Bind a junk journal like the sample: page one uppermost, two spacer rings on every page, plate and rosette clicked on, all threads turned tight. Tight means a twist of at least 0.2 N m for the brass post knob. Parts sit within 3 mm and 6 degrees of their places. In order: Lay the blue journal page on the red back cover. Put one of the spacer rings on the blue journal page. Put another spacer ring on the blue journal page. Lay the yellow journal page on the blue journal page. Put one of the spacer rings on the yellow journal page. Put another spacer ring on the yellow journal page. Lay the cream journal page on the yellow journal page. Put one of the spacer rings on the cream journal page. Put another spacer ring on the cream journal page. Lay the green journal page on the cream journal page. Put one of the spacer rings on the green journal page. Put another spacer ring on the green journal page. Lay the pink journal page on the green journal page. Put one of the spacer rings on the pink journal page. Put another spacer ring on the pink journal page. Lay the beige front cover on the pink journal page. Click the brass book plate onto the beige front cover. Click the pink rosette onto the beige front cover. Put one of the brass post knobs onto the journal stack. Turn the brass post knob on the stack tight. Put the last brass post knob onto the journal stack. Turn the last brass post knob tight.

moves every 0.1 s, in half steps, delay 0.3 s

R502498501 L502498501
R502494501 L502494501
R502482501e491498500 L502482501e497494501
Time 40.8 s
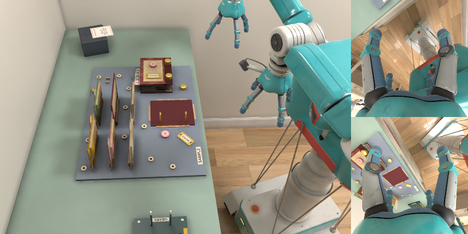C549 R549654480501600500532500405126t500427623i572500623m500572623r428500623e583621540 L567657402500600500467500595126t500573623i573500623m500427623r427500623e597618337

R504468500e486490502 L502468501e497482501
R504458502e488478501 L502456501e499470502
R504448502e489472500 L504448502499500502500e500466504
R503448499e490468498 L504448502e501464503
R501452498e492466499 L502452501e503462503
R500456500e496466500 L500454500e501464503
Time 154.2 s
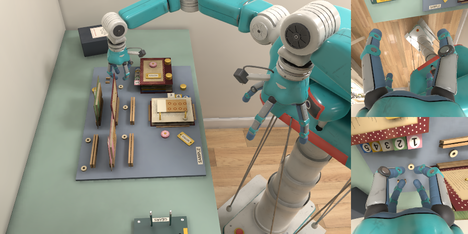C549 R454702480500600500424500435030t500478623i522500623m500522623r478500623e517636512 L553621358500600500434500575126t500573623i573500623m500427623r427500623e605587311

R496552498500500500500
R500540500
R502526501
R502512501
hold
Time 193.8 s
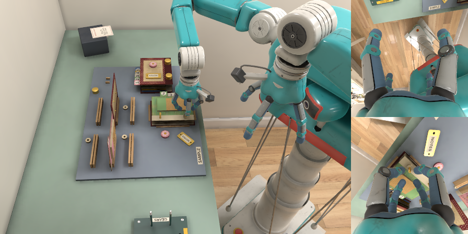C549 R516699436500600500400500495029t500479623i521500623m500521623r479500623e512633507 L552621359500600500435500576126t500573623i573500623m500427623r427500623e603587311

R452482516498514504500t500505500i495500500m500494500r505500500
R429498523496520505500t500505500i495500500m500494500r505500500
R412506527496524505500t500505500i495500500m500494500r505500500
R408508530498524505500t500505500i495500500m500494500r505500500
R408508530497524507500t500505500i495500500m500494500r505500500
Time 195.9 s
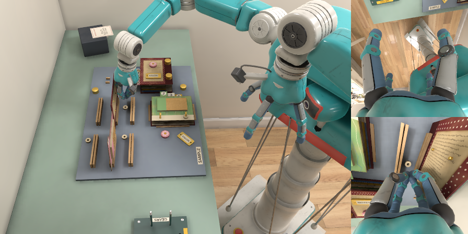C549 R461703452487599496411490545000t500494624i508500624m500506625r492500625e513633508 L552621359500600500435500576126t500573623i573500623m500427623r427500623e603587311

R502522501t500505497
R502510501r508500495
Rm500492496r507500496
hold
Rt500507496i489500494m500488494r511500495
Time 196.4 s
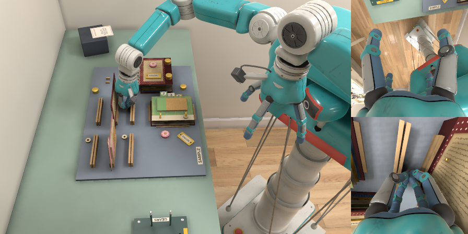C549 R460714451486599495412490545000t500494624i508500624m500506624r493500624e513640506 L552621359500600500435500576126t500573623i573500623m500427623r427500623e603587311

R501504503
R500504515
R500502530i489500494r511500494
R499502541t500508496i488500494m500488493
R500500546r512500494
R500500546m500487495
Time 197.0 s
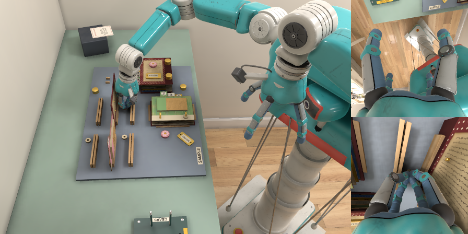C549 R460714452486599495411490545000t500494623i507500624m500506624r494500624e513640507 L552621359500600500435500576126t500573623i573500623m500427623r427500623e603588311

R500500546
R498500545
R497500547m500487493
R495500546t500508496m500488492
R490496542
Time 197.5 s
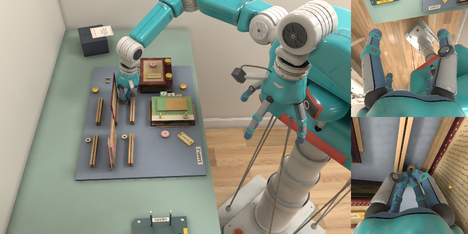C549 R460714463486599495412490546000t500494624i507500624m500506625r493500625e516634511 L552621359500600500435500576126t500573623i573500623m500427623r427500623e603587311

R482496536
R476496531
R475498528
R476498524
R485498513t500505497i492500496m500491495r508500495
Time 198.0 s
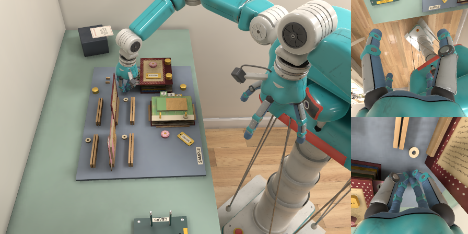C549 R457714474486599495412490545000t500494624i507500624m500506625r493500625e518631513 L552621359500600500435500576126t500573623i573500623m500427623r427500623e603587311

R496496505
Rm500492495
Ri492500496r508500496
R500494500t500505497i493500496
R500476500501500498500t500500498i498500497m500498497r502500497
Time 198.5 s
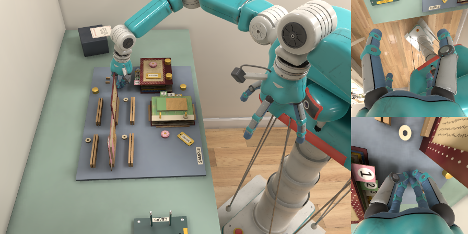C549 R452714479486599495411490545000t500494624i508500624m500506625r492500624e518633513 L552621359500600500435500576126t500573623i573500623m500427623r427500623e603587311

R500456500502496496500t500491500i507500499m500508499r493500499
R502450501505488489500t500485500i514500499m500515499r486500499
R502456501507484484500m500514500
R502466501505484483500
R502476501503488488500m500505500
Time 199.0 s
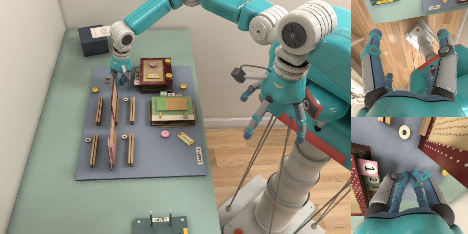C549 R452710479488599496411491545003t500492623i509500623m500508624r491500623e518630513 L552621359500600500435500576126t500573623i573500623m500427623r427500623e603587311

R502486501502494495500i501500500r499500500
hold
hold
hold
R502474501t500506500i495500500m500495500r505500500
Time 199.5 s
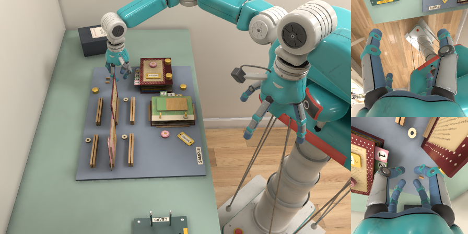C549 R452702479499600500406499534029t500479623i521500623m500521623r479500623e515630510 L552621359500600500435500576126t500573623i573500623m500427623r427500623e603587311

R501446498
R504420491498506504500t500506500i495500500m500495500r505500500
R509410480497512507500t500506500i495500500m500495500r505500500
R513428466496522514500t500506500i495500500m500495500r505500500
R517452455496530518500t500506500i495500500m500495500r505500500
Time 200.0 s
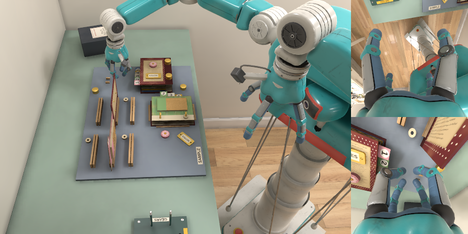C549 R452697479499600500406499534023t500483623i518500623m500519623r482500623e516626511 L552621359500600500435500576126t500573623i573500623m500427623r427500623e603587311

R519466452495532517500t500506500i495500500m500494500r505500500
R519474452494532519500t500506500i495500500m500494500r505500500
R517504455495528517500t500506500i495500500m500494500r506500500
R514540463496524514500i494500500m500494500r506500500
R507576479497516507500i494500499m500494499r507500499e484572512
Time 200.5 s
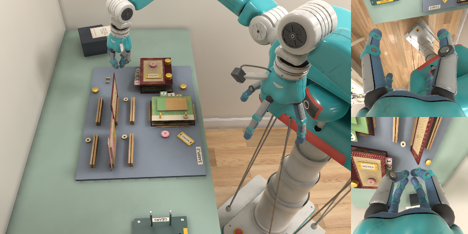C549 R456681469487599498416490553008t500491624i512500623m500512624r488500623e520608510 L552621359500600500435500576126t500573623i573500623m500427623r427500623e603587311

R502590495498506504500t500504498i496500498m500496498r505500498e486578511
R503578499t500507497i492500496m500492496r509500496e489568506
R503556503t500506496m500493496
R501526503t500506496i492500496m500492496r509500495
R502506501m500493496
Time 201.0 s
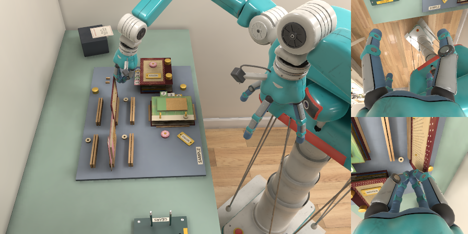C549 R458696461476597499428483567000t500494625i509500625m500507624r492500625e518621512 L552621359500600500435500576126t500573623i573500623m500427623r427500623e603587311

Rt500506497
hold
R502502501r508500496
R500518500r507500496
R500538500i493500496
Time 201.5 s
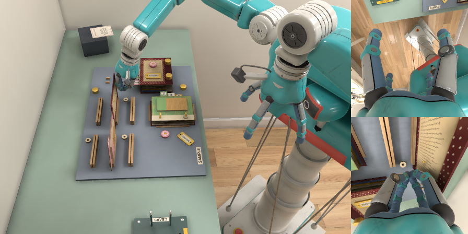C549 R459702461476597499428483567000t500495624i508500624m500506624r492500624e517623512 L552621359500600500435500576126t500573623i573500623m500427623r427500623e603587311

R502546501
R502546501
R502534501
R500522500t500505496
R499510502t500505497
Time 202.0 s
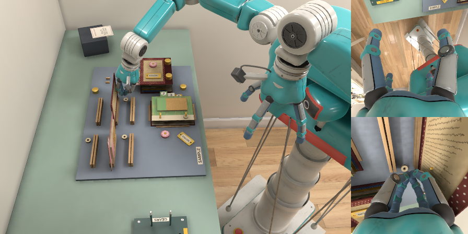C549 R459709461476597498428483567000t500495624i508500624m500506624r492500624e517629512 L552621359500600500435500576126t500573623i573500623m500427623r427500623e603587311

Rr506500497
Rt500508496i490500495m500490495r510500495
hold
R502502505
R501502518
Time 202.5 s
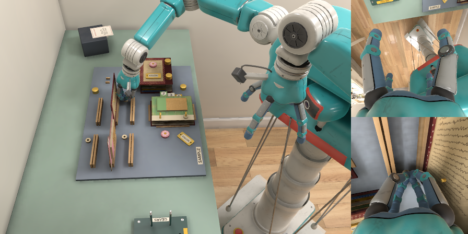C549 R458714461476597498428483567000t500495624i508500624m500506624r492500624e516634511 L552621359500600500435500576126t500573623i573500623m500427623r427500623e603587311

R501502533i489500495
R501502542t500508496i489500494m500490494r511500494
R498502545r511500495
R494502543
R490502543
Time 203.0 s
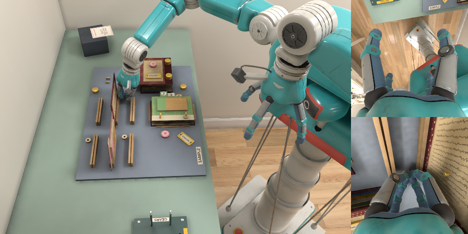C549 R458714464476597498428483567000t500495624i508500624m500506624r493500623e517632512 L552621359500600500435500576126t500573623i573500623m500427623r427500623e603587311

R484502541
R478502536
R474502530
R475502526
R484502517
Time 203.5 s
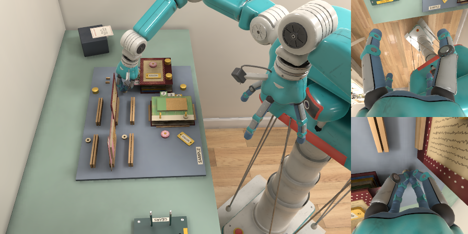C549 R456714474476597498428483567000t500495624i508500624m500506624r493500624e519628514 L552621359500600500435500576126t500573623i573500623m500427623r427500623e603587311

hold
hold
hold
R502482501501498498500t500506496i491500495m500492495r509500495
R502464501502494496500t500497499i500500498m500501498r500500498
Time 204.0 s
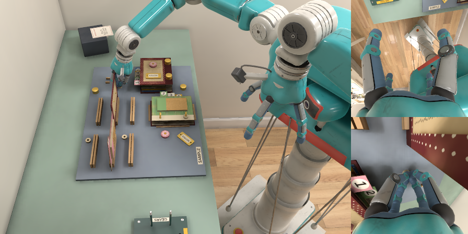C549 R450714479476597498428483567000t500495624i508500624m500506624r493500624e519630514 L552621359500600500435500576126t500573623i573500623m500427623r427500623e603587311

R502460501502486490500t500487499i510500499m500511499r490500498
R504470500503476484500t500485499i513500499m500515500r487500499
R504478500504470482500m500513501
R504480502504470482500
R502478501504472482500
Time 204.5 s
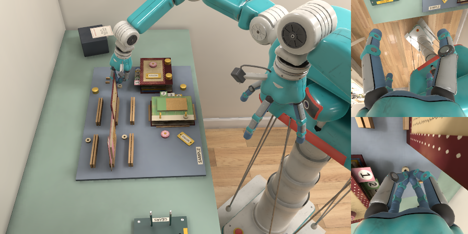C549 R451709480479598499424485563004t500491623i510500623m500508622r490500623e519626514 L552621359500600500435500576126t500573623i573500623m500427623r427500623e603587311

R503478499505474485500
R504484500503478488500
R504490502502484490500
R502494501
R500496500501498498500
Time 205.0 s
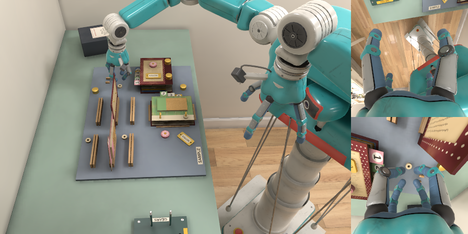C549 R452703479497600499408497538028t500479623i521500623m500521623r479500623e516629511 L552621359500600500435500576126t500573623i573500623m500427623r427500623e603587311

hold
hold
R499514502
R497530503
R497536503
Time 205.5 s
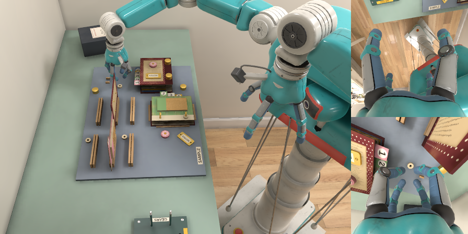C549 R452702480500600500406500533029t500479623i521500623m500521623r479500623e515630510 L552621359500600500435500576126t500573623i573500623m500427623r427500623e603587311

R497536503501500503500
R499534502
R502530501
R502526501
R502522501
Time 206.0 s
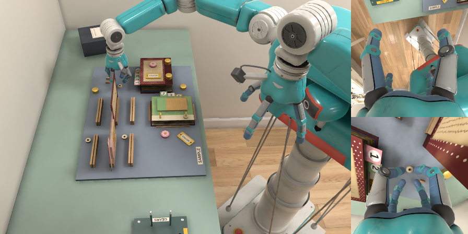C549 R451711480500600500406500533029t500479623i521500623m500521623r479500623e514637509 L552621359500600500435500576126t500573623i573500623m500427623r427500623e603587311

R502512501
hold
hold
hold
Rt500499501i500500501
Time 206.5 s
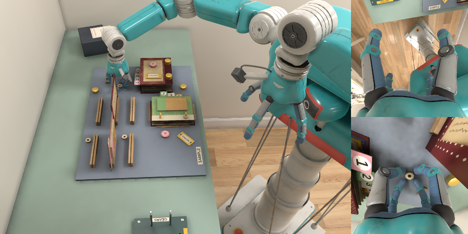C549 R451716480499600500406499533028t500479623i521500623m500521623r479500623e514640508 L552621359500600500435500576126t500573623i573500623m500427623r427500623e603587311

Rt500504500i496500500m500495500r504500500
hold
Rt500504500i495500500r504500500
Rt500504500i496500500m500495500r504500500
Rt500504500i496500500m500495500r504500500
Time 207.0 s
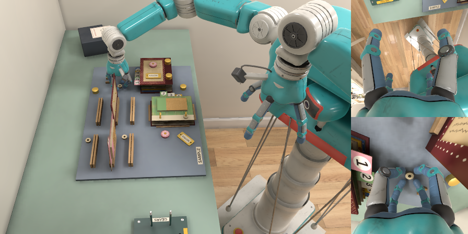C549 R451716480499600500406499533027t500480623i521500623m500520623r480500623e514640508 L552621359500600500435500576126t500573623i573500623m500427623r427500623e603587311

Rt500504500i496500500m500495500r504500500
Ri495500500m500497500r504500500
Rt500499500i501500500m500500499r505500500
Rt500501499i498500499m500498499r501500499
hold
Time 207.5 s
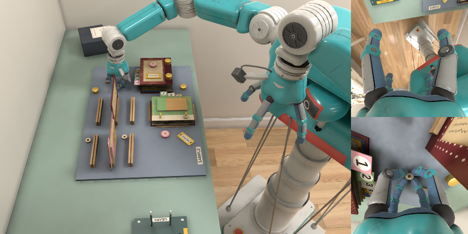C549 R451716480499600500406499533016t500485623i515500623m500514623r485500623e514640508 L552621359500600500435500576126t500573623i573500623m500427623r427500623e603587311

hold
hold
R504482502
R502458501
R500426500
R503404499t500501500
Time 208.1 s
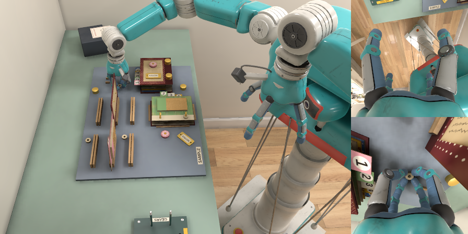C549 R451716480499600500406499533015t500486623i515500623m500514623r486500623e514640508 L552621359500600500435500576126t500573623i573500623m500427623r427500623e603587311

R503392497
R509394489498496499500
R531424464498484499500
R555458439500474500500
R568490425500468500500
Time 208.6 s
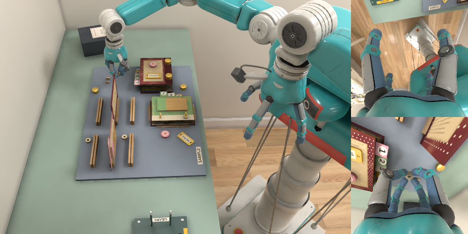C549 R451697480499600500406499533015t500485623i515500623m500514623r486500623e515627510 L552621359500600500435500576126t500573623i573500623m500427623r427500623e603587311

R572508420500466500500
R572516420500466500500
R572516420500466500500
R573516418500466500500
R575516419501466498500
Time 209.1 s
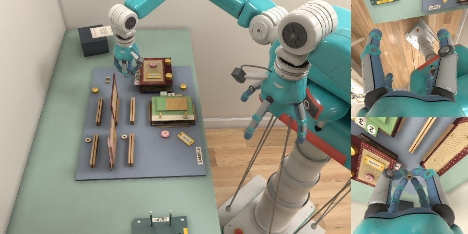C549 R465688464499600500401499511015t500485623i515500623m500514623r486500623e518616511 L552621359500600500435500576126t500573623i573500623m500427623r427500623e603587311

R571516422499468497500
R565516428498470499500
R546524450500480500500
R525530474500490500500
R510520491
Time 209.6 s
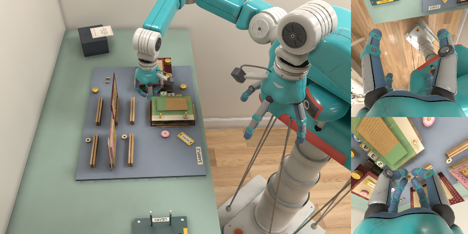C549 R485692443500600501402500479015t500485623i515500623m500514623r486500623e513628508 L552621359500600500435500576126t500573623i573500623m500427623r427500623e603587311

hold
hold
hold
hold
hold
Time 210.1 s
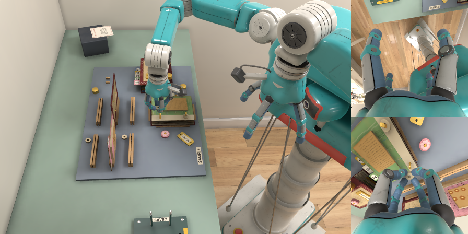C549 R491698435500600500405500469015t500485623i515500623m500514623r486500623e511636505 L552621359500600500435500576126t500573623i573500623m500427623r427500623e603587311

R506510496
R510520493
R509522495
R505518498
R502520501
R502524501
R502526501
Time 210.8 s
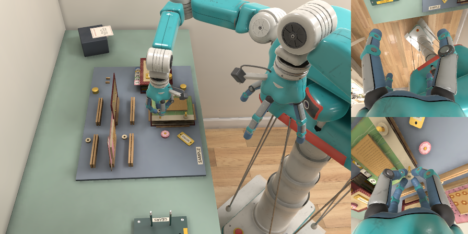C549 R493701434500600500405500470015t500485623i515500623m500514623r486500623e511639504 L552621359500600500435500576126t500573623i573500623m500427623r427500623e603587311

R502522501
R501512503t500502499
hold
Rt500501500
hold
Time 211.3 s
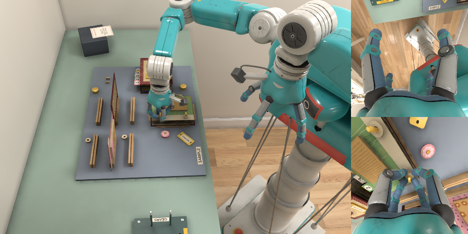C549 R493708434500600500405500470015t500485623i515500623m500514623r486500623e511643503 L552621359500600500435500576126t500573623i573500623m500427623r427500623e603587311

Ri499500500
R502500501m500499500
Rt500499500i501500500m500501500r499500500
Rt500497500i502500500m500502500r498500500
R500496500t500496500i504500500m500504500r496500500
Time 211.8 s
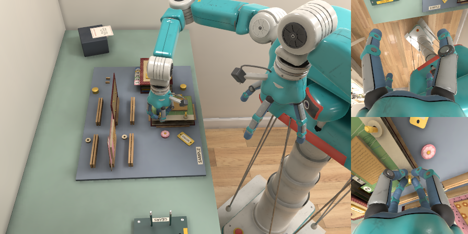C549 R493708434500600500405500469014t500486623i514500623m500514623r486500623e511643503 L552621359500600500435500576126t500573623i573500623m500427623r427500623e603587311

R500482500t500495500i505500500m500505500r495500500
R496464498500498500500t500488500i513500500m500513500r488500500
R483450484500492500500t500489500m500512500
R465446469500484500500r491500500
R448446455500478500500
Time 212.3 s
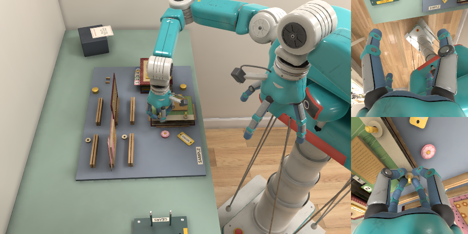C549 R493707434500600500405500470021t500482623i517500623m500517623r483500623e511643503 L552621359500600500435500576126t500573623i573500623m500427623r427500623e603587311

R439448445500474500500
R436450441500472500500
R435450443498470499500
R435450443500470500500
R435448443500472500500
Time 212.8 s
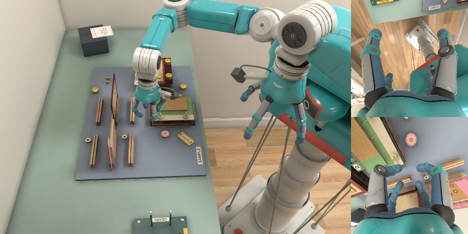C549 R482694425500600500411500455044t500471623i528500623m500528623r472500623e505642494 L552621359500600500435500576126t500573623i573500623m500427623r427500623e603587311

R439452445500474500500
R443456451500476500500
R455464463500480500500
R470474474499486502500
R486486487499492502500
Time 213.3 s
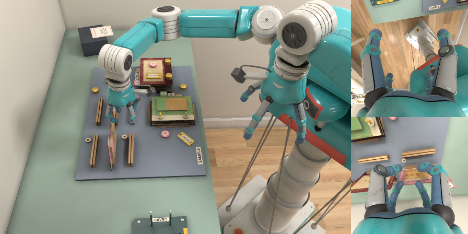C549 R464681410500600500425500433044t500471623i529500623m500529623r471500623e496641473 L552621359500600500435500576126t500573623i573500623m500427623r427500623e603587311

hold
hold
R502496501
hold
R497508501
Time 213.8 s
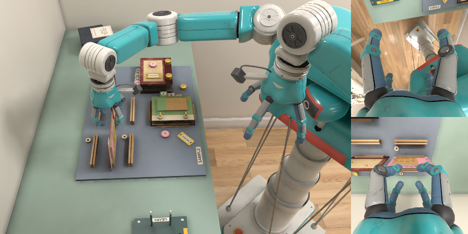C549 R456676403500600500434500425044t500471623i529500623m500529623r471500623e494638463 L552621359500600500435500576126t500573623i573500623m500427623r427500623e603587311

R493530501
R493552501
R497566501
R501566503
R502554501
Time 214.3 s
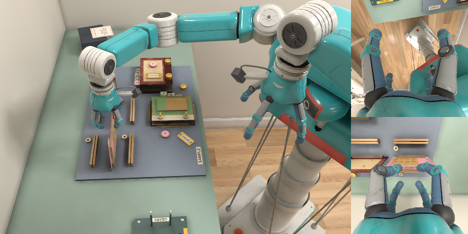C549 R455680403500600500433500425044t500471623i529500623m500529623r471500623e494640463 L552621359500600500435500576126t500573623i573500623m500427623r427500623e603587311

R502534501
R502512501
hold
hold
hold
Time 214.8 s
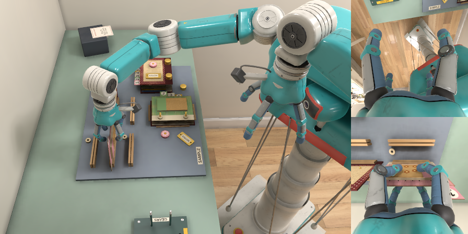C549 R455694403500600500433500425044t500471623i529500623m500529623r471500623e496647463 L552621359500600500435500576126t500573623i573500623m500427623r427500623e603587311

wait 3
Rt500505500i495500500m500495500r504500500
hold
Rt500505500m500495500
Rt500505500i495500500m500495500r504500500
Rt500505500i495500500m500495500r504500500
Rt500505500i495500500m500495500r504500500
Rt500505500i495500500m500495500r504500500
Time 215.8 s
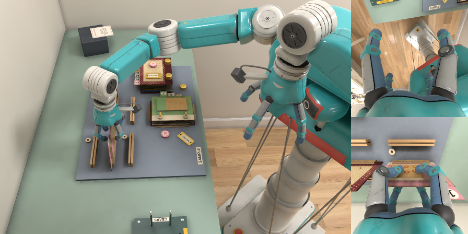C549 R455694403500600500433500425035t500476623i525500623m500525623r475500623e496647463 L552621359500600500435500576126t500573623i573500623m500427623r427500623e603587311

Rt500505500i495500500m500495500r504500500
Rt500505500i495500500m500495500r504500500
Rt500505500i495500500m500494500r504500500
Rt500505500i495500500m500494500r504500500
Rt500502500i495500500m500498500r504500501
